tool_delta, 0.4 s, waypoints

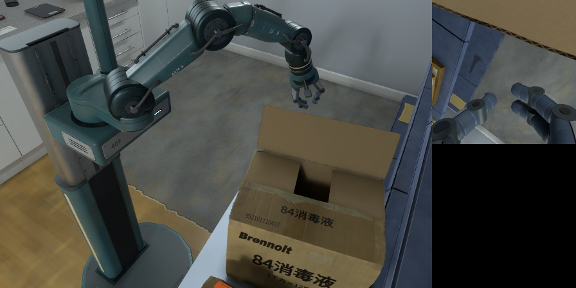R 279 551 786, 38 92 10, -93 38 2, 13, tips 0 -14 122, 10 14 123, -10 13 123. Camera 984, 0 68 74, 100 0 0

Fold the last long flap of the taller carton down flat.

R496506525501500500501t500499500i500500500m500500500
